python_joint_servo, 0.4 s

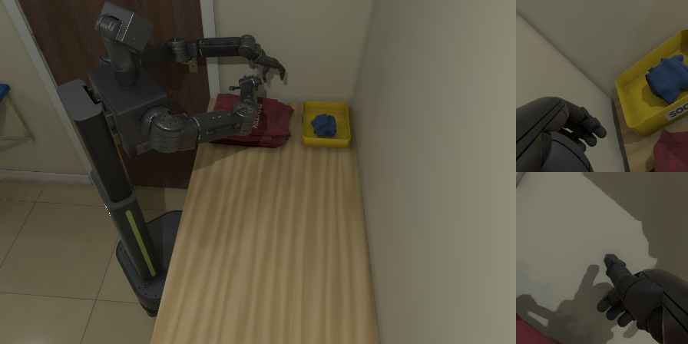R joints 70 1 -89 56 55 -28 22, 634 144 96, 19 20 -96, 67 69 28, 0, tips 47 87 62, 17 73 105, 3 74 106, -11 74 102, -27 78 91. L joints 74 20 -69 68 56 -57 20, 690 51 197, 9 -4 -99, -89 44 -10, 61, tips 13 -2 104, 18 -76 106, 3 -76 105, -11 -77 103, -23 -78 91. Torso joints 747. Base. Camera -215 -1098 1265, 38 53 -76, 82 -58 1
right.servo_j([1.225, 0.025, -1.558, 0.982, 0.962, -0.484, 0.388])
right.gripper.move(0.000)
right.move_thumb(0.047, 0.087, 0.062)
right.move_index(0.017, 0.073, 0.105)
right.move_middle(0.003, 0.074, 0.106)
right.move_ring(-0.011, 0.074, 0.102)
right.move_little(-0.027, 0.078, 0.091)
left.servo_j([1.288, 0.351, -1.201, 1.181, 0.974, -0.996, 0.355])
left.gripper.move(0.061)
left.move_thumb(0.013, -0.002, 0.104)
left.move_index(0.018, -0.076, 0.106)
left.move_middle(0.003, -0.076, 0.105)
left.move_ring(-0.011, -0.077, 0.103)
left.move_little(-0.023, -0.078, 0.091)
torso.move(0.747)
base.move(0.000, 0.000, 0.000)

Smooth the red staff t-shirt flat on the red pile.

right.servo_j([1.165, -0.039, -1.527, 1.080, 0.689, -0.588, 0.625])
right.move_little(-0.027, 0.079, 0.090)
left.gripper.move(0.062)
left.move_thumb(0.013, -0.003, 0.104)
left.move_ring(-0.011, -0.076, 0.103)
base.move(0.000, 0.000, 0.001)
